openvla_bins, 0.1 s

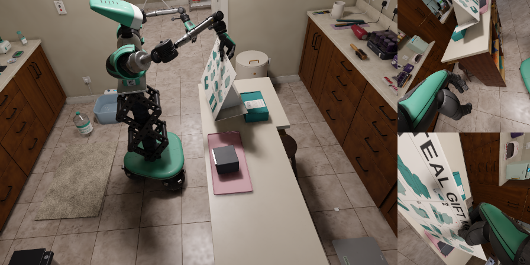R 137 -401 1523, -23 97 5, 89 19 41, 0, tips 15 39 124, 21 51 126, 4 51 124, -13 50 121, -27 49 108. L -57 -714 2140, 9 72 69, -62 -50 60, 31, tips 15 -24 124, 24 -70 126, 7 -70 126, -10 -40 66, -22 -39 59. Base. Camera 2007, -8 -72 -68

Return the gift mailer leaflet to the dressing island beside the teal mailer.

125 123 141 129 131 130 0 128 128 128 128 128 128 128 128 128 128 128 128 128 128 128 128 128 128 128 128 128 83 128 128 128 128 128 128 128 128 128 128 128 128 128 128 128 128 128 128
